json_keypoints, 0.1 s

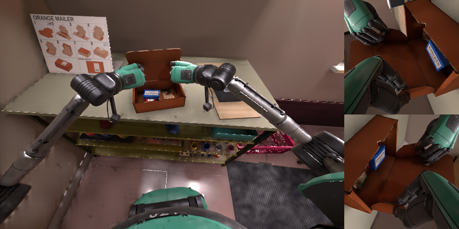R 585 -92 143, 88 -3 -48, 6 100 5, 0, tips 16 31 123, 20 43 123, 4 44 124, -12 44 121, -27 66 109. L 574 91 149, 88 18 -45, -21 98 -2, 0, tips 15 -30 123, 20 -42 123, 4 -43 123, -12 -58 120, -25 -88 110. Base. Head -7 44. Camera 146 -9 439, 60 -9 -79, -12 -99 2
{"right": {"points": [479.2, -88.7, 200.6, 584.1, -102.0, 143.0, 585.2, -82.0, 143.9], "thumb": [15.6, 31.0, 123.0], "index": [20.2, 42.7, 122.9], "middle": [3.8, 43.6, 123.6], "ring": [-12.1, 44.5, 120.7], "little": [-27.3, 66.5, 109.1]}, "left": {"points": [468.7, 68.7, 202.4, 571.7, 100.5, 148.7, 576.0, 81.0, 149.0], "thumb": [15.3, -30.5, 122.8], "index": [20.2, -42.3, 122.6], "middle": [4.0, -43.1, 123.5], "ring": [-11.8, -58.3, 120.3], "little": [-25.3, -87.9, 109.6]}, "base": [0.0, 0.0, 0.000], "head": [-0.121, 0.759]}

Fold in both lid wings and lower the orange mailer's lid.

{"right": {"points": [461.4, -89.4, 164.2, 573.4, -101.9, 122.0, 574.4, -81.9, 123.4], "thumb": [19.0, 62.2, 108.9], "index": [18.4, 25.0, 112.6], "middle": [5.8, 34.2, 117.1], "ring": [-11.9, 42.4, 119.8], "little": [-27.3, 64.8, 109.1]}, "left": {"points": [454.0, 65.4, 166.1, 563.7, 99.4, 130.1, 568.2, 79.9, 130.8], "thumb": [19.4, -61.0, 109.3], "index": [18.2, -25.3, 112.5], "middle": [5.4, -36.1, 118.6], "ring": [-11.9, -56.9, 120.2], "little": [-31.5, -88.3, 109.6]}, "base": [0.1, 0.0, 0.000]}
